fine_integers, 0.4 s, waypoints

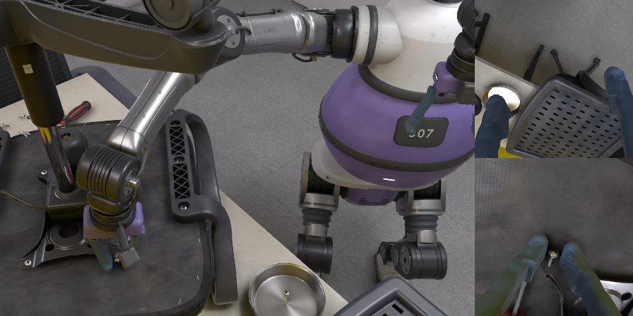R 583 -605 193, 3 -11 -99, 25 -96 11, 16. L 373 -52 342, 0 0 -100, 0 100 0, 100. Camera 1040 -377 895, -71 -4 -70, -6 100 1
58334,-60535,19258,30044,3899,163,1591,37254,-5155,34168,-15,-31407,21,10000

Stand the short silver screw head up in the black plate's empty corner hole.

58317,-60544,18969,30045,3902,136,794,37271,-5192,34148,-16,-31405,16,10000
